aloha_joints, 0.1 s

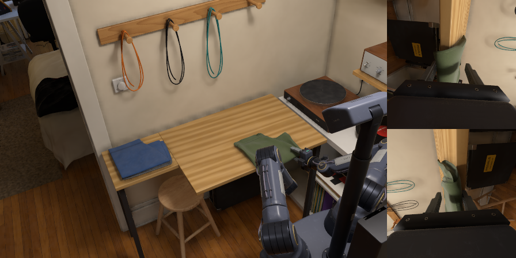R joints 66 75 44 107 144 43 37, 588 -308 797, 97 9 -24, -24 -2 -97, 50. L joints -31 88 4 83 34 -70 61, 594 -125 790, 97 -9 -25, 24 -3 97, 68. Torso joints 499. Base. Camera -542 730 2173, 73 -30 -62, -45 -89 -9
[-0.544, 1.537, 0.072, 1.457, 0.588, -1.224, 1.061, 0.62, 1.149, 1.308, 0.767, 1.861, 2.521, 0.742, 0.643, 0.45, 0.499, 0.000, 0.000, 0.000]

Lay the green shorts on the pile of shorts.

[-0.552, 1.511, 0.072, 1.475, 0.600, -1.218, 1.054, 0.32, 1.147, 1.292, 0.771, 1.871, 2.538, 0.741, 0.641, 0.15, 0.499, 0.000, 0.000, 0.000]
